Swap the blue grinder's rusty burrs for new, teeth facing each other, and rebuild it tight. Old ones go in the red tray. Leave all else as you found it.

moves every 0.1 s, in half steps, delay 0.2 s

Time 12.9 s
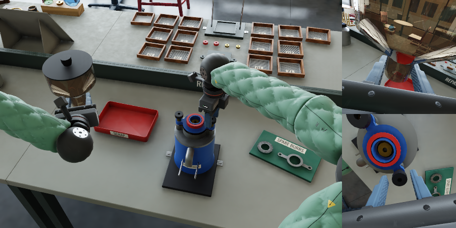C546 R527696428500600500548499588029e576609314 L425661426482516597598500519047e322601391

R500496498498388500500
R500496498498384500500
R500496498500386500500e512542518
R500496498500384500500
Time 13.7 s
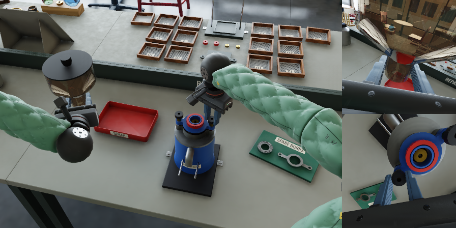C546 R527696428500600500409500542026e583622315 L425661426482516597598500519047e322600391

R500496498500386500500e504532518
R498496499500386500500
R498496499500386500500
R498496499500386500500e502528516
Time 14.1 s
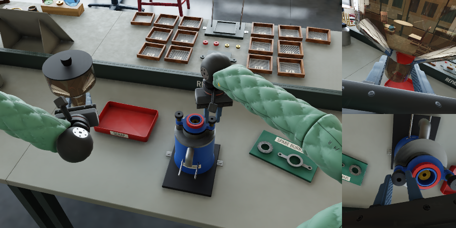C546 R527696428500600500404500473026e585628315 L425661426482516597598500519047e322600391

R498496499500382500500
R498496499500386500500
R498496499500388500500e502530516
R498496499500386500500
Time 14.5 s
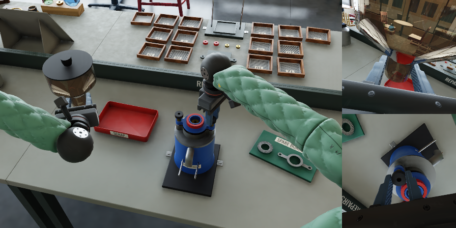C546 R527696428500600500454500411025e587633316 L425661425482516597598500519047e322600391

R498496499500384500500e499526515
R498496499500384500500
R498496499500382500500e499526515
R498496499500384500500
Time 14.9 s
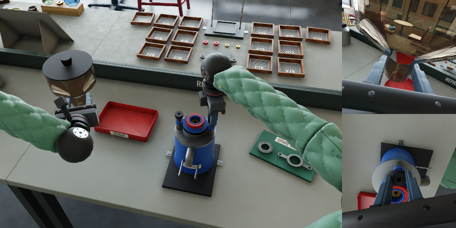C546 R527696428500600500533500406025e588637316 L425662425482516597598500519047e322601391

R498496499500386500500e499526515
R498496499500384500500
R498496499500386500500e497522515
R498496499500394500500
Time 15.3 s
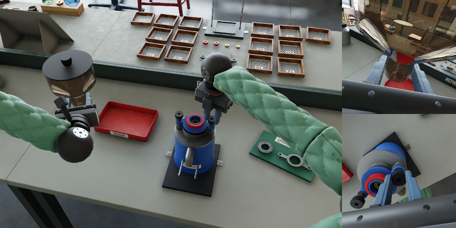C546 R527696428500600500595500469025e589642317 L425661425482516597598500519047e322600391

R498496499500430500500
hold
hold
hold
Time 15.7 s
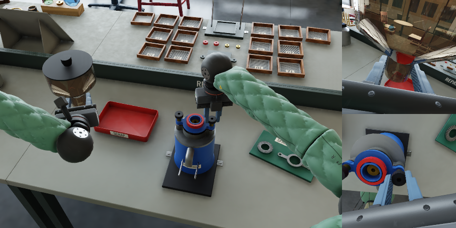C546 R527696428500600500600500510025e590644317 L425661425482516597598500519047e322600391

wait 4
R498496499500506500511
R498496499500518500500
R498496499500554500500e490490511
R498496499500590500500
R498496499500610500500
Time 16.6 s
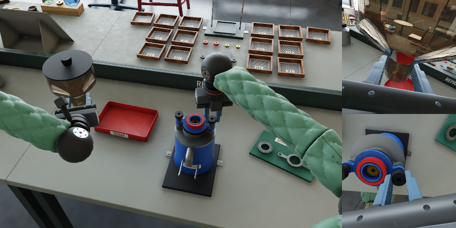C546 R527696428499600500600501492036e589643317 L425661425482516597598500519047e322600391

R498496499500614500500e490490511
R500496498500616500500
R498496499500616500500e490484509
R497498497500616500500
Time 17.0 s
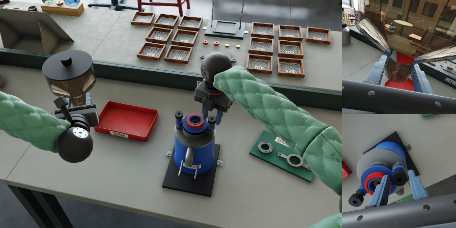C546 R527695428500600500572500431036e589639317 L425661426482516597598500519047e322601391

R498496499500614500500e488484511
R500498498500616500500
R500496498500616500500e486482511
R498496499500614500500
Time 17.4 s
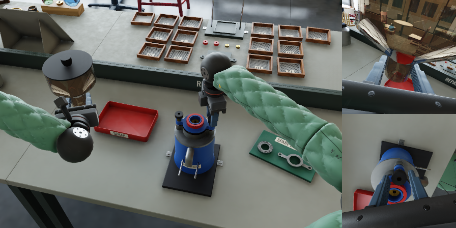C546 R527695428500600500487500401036e587635316 L425661425482516597598500519047e322600391

R498496499500614500500
R500496498500616500500e488484509
R500496498500616500500
R497496497500616498500e484478510
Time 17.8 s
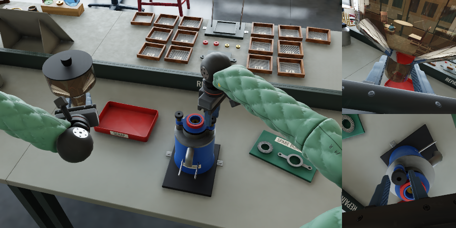C546 R527696428500600500419500441036e586630316 L425661426482516597598500519047e322600391

R497496497500614498500
R498496499500616500500e482478512
R500496498502616500500
R500496498500616500500
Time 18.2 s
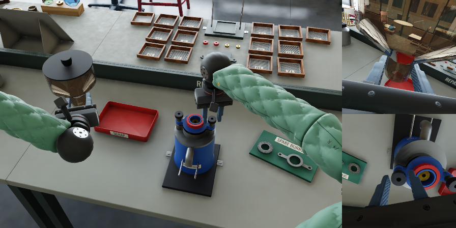C546 R527696428500600499402500519036e584625315 L425661425482516597598500519047e322600391

R498496499500616500500e480478513
R500498498500616500500
R498496499500616500500e476472512
R498496499500616500500
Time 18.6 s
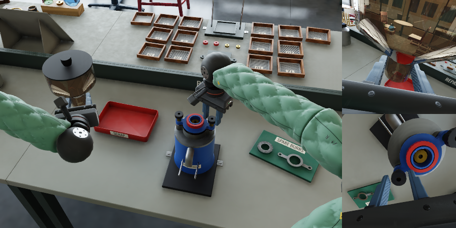C546 R527695428500600500447500585036e581619315 L425661426482516597598500519047e322600391

R498496499500616498500
R499496496500616498500e475472514
R498496499500606500500
R498496499500572500500
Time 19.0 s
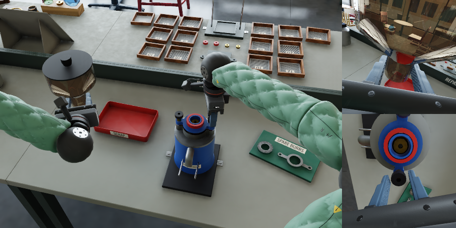C546 R527696428500600500526500597036e577612314 L425661426482516597598500519047e322600391

hold
hold
hold
hold
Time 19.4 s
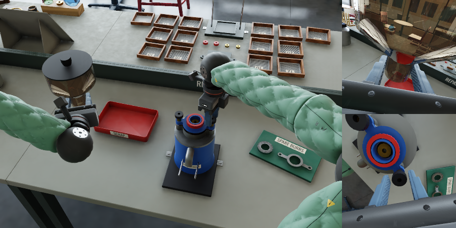C546 R527695428500600500554500584036e575609314 L425661426482516597598500519047e322600391

R500496498500494500463
R500496498500482500500
R500496498500446500500e506524515
R500498498500410500500
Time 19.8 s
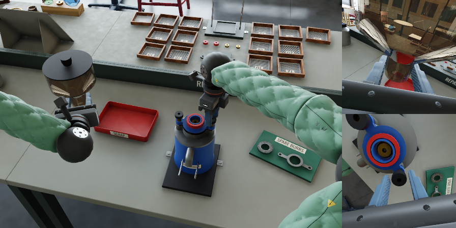C546 R527695428500600499550501587027e576609314 L425661425482516597598500519047e322600391

R500498498500390500500
R500498498500384500500e516544515
R500498498500384502500
R500498500500382502500e512540516
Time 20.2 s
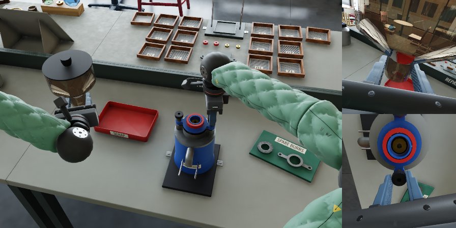C546 R527695428500600499471501596026e580616315 L425661425482516597598500519047e322600391

R500498500500386500500
R500498500502386500500
R498498500502386500500e508538515
R498498500502384500500
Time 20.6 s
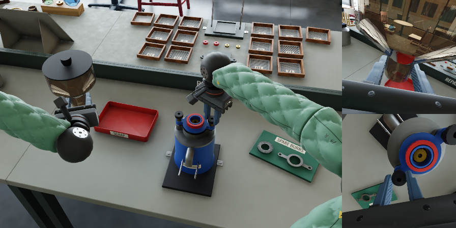C546 R527695428500600499415501553026e583622315 L425661425482516597598500519047e322600391

R498498500500384500500
R498498500500384500500e506532515
R498498500500382502500
R498498500500384502500e503528514
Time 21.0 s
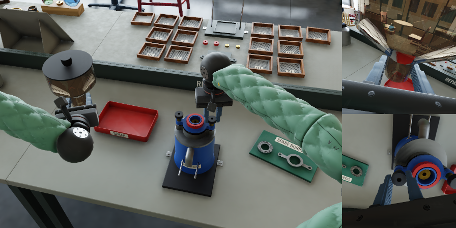C546 R527695427501600499403501475026e585628316 L425661425482516597598500519047e322601391

R496498501500386502500
R496498501500384502500
R496498501500384502500e502530516
R496498501500386502500
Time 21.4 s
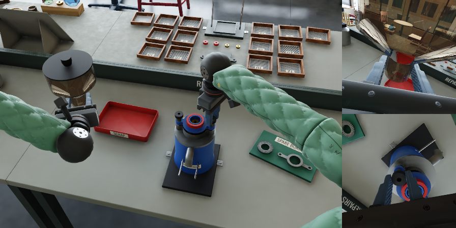C546 R527695428501600500453501412026e587633316 L425661425482516597598500519047e322601391

R496498499500384502500
R496498499500386500500e500530516
R496498499500384500500
R496498499500384500500e498524517
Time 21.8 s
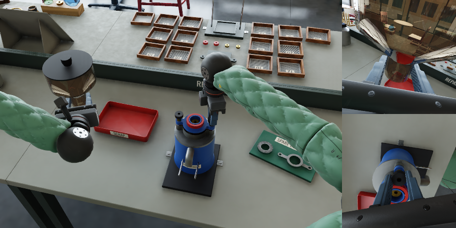C546 R527695428500600501532500405026e588637316 L425661426482516597598500519047e322600391

R496498499498384500500
R496498499498384500500
R495498497500384500500e497524515
R497498497500390500500
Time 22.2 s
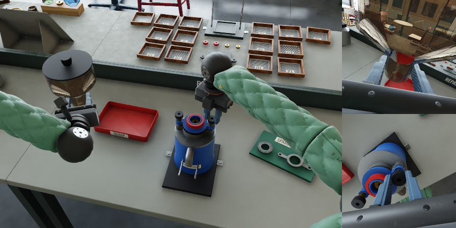C546 R527695428500600500591500458026e589642317 L425661425482516597598500519047e322600391

R497498497500430500500
hold
hold
R497498497500500500500
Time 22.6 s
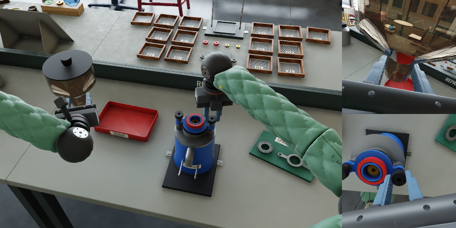C546 R527695428500600500600500509026e590644317 L425661426482516597598500519047e322600391

R497498497500500500510
R497498497500506500500
R497498497500518500500
R498496499500556500500e492496510
R498496499500592500500
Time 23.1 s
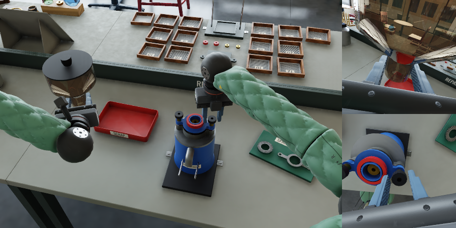C546 R527695428500600500600500500036e590644317 L425661425482516597598500519047e322600391

R498496499500612500500e490484509
R500496498500614500500
R500494498500614500500
R498498499500616500500e490488511
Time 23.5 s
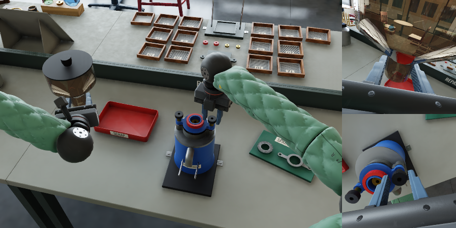C546 R527695428500600500571500430036e589640317 L425661425482516597598500519047e322600391

R498498499500614500500
R498496499500616500500e488482509
R498496499500616500500
R498496499500614500500
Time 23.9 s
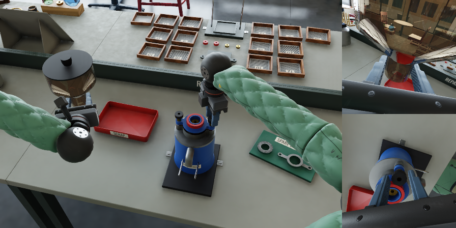C546 R527695428500600500498500400036e588636316 L425662425482516597598500519047e322600391

R500496498500616500500e488482509
R500498498500618500500
R500496498500616500500
R498496499500614500500e486482511
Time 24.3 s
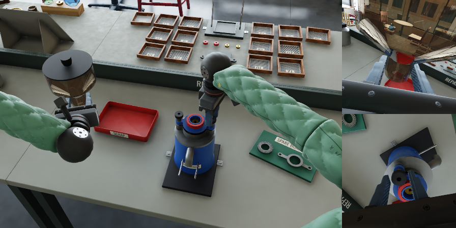C546 R527695428500600500432500427036e586631316 L425661426482516597598500519047e322600391

R500496498500616498500
R498496499500614498500
R497498497500616500500e484480510
R498496499502614500500
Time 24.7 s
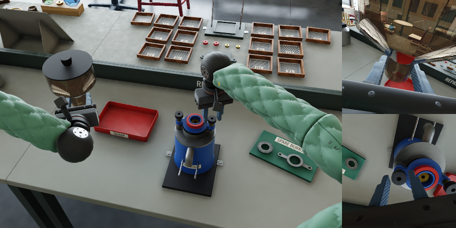C546 R527695428500600499400500509036e585627316 L425661425482516597598500519047e322600391

R500494498500616500500
R498496499500614500500e480478513
R500496498500614500500
R498496499500614500500
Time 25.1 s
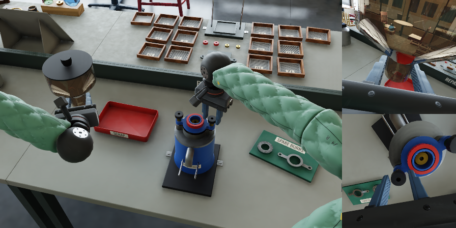C546 R527695428500600500439500579036e582621315 L425661425482516597598500519047e322600391

R498498499500614500500e476474514
R498498499500614498500
R498494499500618498500
R499496496500608500500
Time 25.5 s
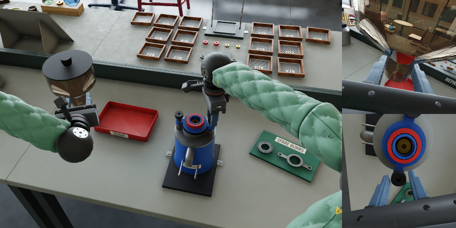C546 R527695428500600500516500599036e578613314 L425661426482516597598500519047e322600391

R500496498500568500500e480486513
R500498498500528500500
hold
hold
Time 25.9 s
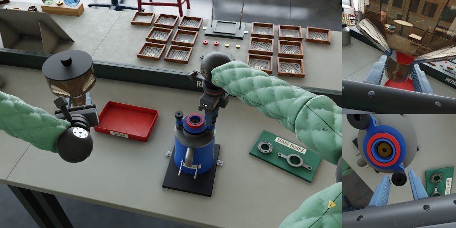C546 R527695428500600500555500584036e575609314 L425661425482516597598500519047e322601391

hold
hold
R499496496
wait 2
R500498498
hold
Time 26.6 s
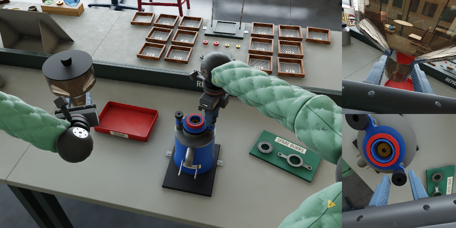C546 R527695428500600500555500584036e575609314 L425661426482516597598500519047e322601391

hold
R500496498500494500463
R500496498500482500500
R500496498500446500500
R500498498500408500500
R500498498500390500500e516542517
